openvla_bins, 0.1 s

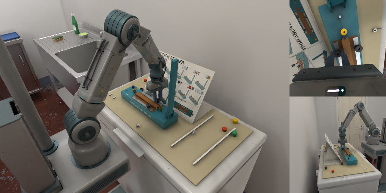R 72 15 1124, 6 81 58, -88 32 -36, 21. Base. Camera 764, -6 -81 -58

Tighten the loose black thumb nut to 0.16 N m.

128 128 128 130 161 152 34 128 128 128
